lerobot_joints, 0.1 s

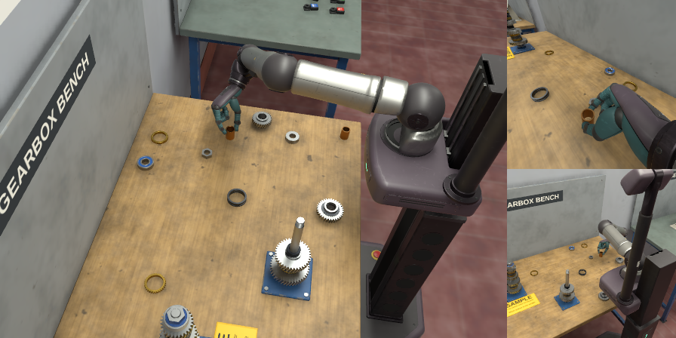R joints 9 89 -55 64 -75 -98 86, 550 -166 82, -29 49 -82, 86 51 0, 13, tips 15 25 124, 15 63 125, 6 44 65, -10 41 58, -22 41 53. Torso joints 805. Base. Camera 389 967 1236, 4 -65 -76, -99 -14 6
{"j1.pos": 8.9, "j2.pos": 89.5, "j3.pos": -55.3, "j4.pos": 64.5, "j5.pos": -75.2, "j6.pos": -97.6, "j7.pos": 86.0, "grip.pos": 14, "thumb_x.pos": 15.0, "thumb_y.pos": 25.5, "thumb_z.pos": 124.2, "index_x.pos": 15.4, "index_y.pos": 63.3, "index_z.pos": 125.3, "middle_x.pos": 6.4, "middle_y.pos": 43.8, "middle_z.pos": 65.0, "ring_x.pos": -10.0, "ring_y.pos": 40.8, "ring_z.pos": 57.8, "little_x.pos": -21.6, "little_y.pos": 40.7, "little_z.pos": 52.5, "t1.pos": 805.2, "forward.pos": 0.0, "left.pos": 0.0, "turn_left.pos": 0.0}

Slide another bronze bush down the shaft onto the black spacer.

{"j1.pos": -0.9, "j2.pos": 82.4, "j3.pos": -56.1, "j4.pos": 80.9, "j5.pos": -77.0, "j6.pos": -99.7, "j7.pos": 81.0, "grip.pos": 0, "thumb_x.pos": 17.0, "thumb_y.pos": 42.3, "thumb_z.pos": 119.5, "index_x.pos": 18.2, "index_y.pos": 46.5, "index_z.pos": 119.5, "middle_x.pos": 6.4, "middle_y.pos": 43.8, "middle_z.pos": 63.4, "ring_x.pos": -10.1, "ring_y.pos": 41.1, "ring_z.pos": 57.2, "little_x.pos": -21.4, "little_y.pos": 41.1, "little_z.pos": 51.9, "t1.pos": 805.3, "forward.pos": 0.0, "left.pos": 0.0, "turn_left.pos": 0.0}
